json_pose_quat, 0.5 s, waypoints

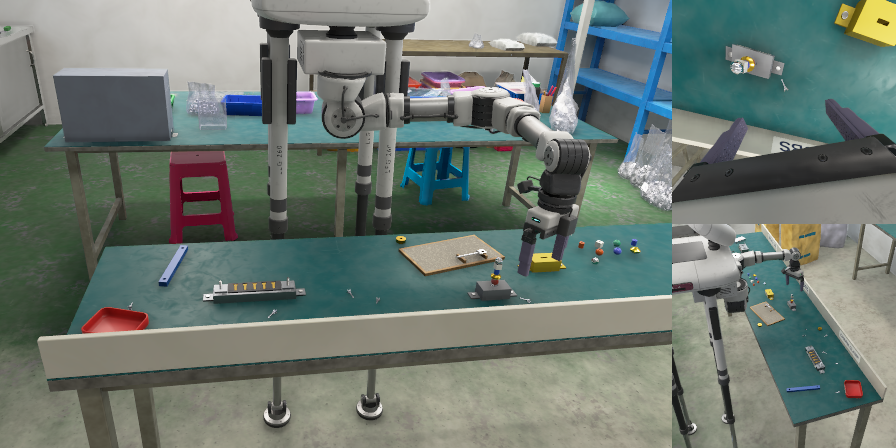R 687 347 956, 3 -2 -100, -49 87 -3, 110. Base. Camera 1573 -232 1502, -88 15 -44, 15 99 4
{"arm": {"position": [0.687, 0.347, 0.956], "rotation": [0.010, -0.251, 0.968, -0.013], "gripper": 0.110}, "base": [0.000, 0.000, 0.000]}

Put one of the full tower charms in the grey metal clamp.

{"arm": {"position": [0.687, 0.351, 0.946], "rotation": [0.004, -0.220, 0.976, 0.002]}}
